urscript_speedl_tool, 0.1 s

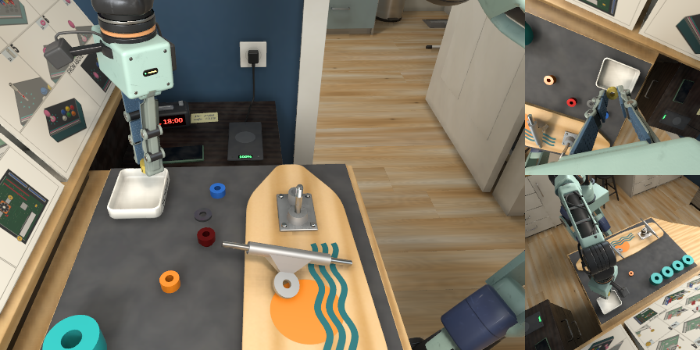R -168 365 483, -6 100 0, -61 -4 79, 23. Base. Camera 466, 0 64 77, 100 0 0

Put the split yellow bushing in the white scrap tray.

speedl(in_tool([0.014, 0.014, 0.082, -0.01, 0.02, 0.04]), a=5)
rq_move(220)
set_base([0.000, 0.000, 0.00])
